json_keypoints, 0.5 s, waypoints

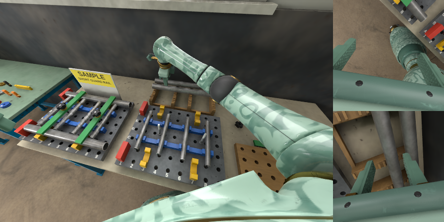R 672 -167 141, 30 -16 -94, 82 -46 34, 50. L 348 332 327, 0 -1 -100, 0 -100 1, 110. Base. Head -15 51. Camera 141 -20 524, 61 -16 -77, -26 -97 0
{"right": {"points": [636.5, -147.3, 253.6, 643.3, -150.5, 128.7, 701.2, -182.7, 152.5]}, "left": {"points": [348.1, 332.8, 446.6, 347.9, 266.9, 327.0, 347.6, 396.9, 326.1]}, "base": [0.0, 0.0, 0.000], "head": [-0.261, 0.883]}

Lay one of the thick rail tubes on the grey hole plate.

{"right": {"points": [604.1, -244.7, 202.7, 613.5, -248.4, 78.1, 671.4, -279.5, 103.2]}, "left": {"points": [348.1, 332.9, 446.5, 347.8, 267.0, 327.0, 347.6, 397.0, 326.1]}, "base": [0.0, -0.1, 0.000]}
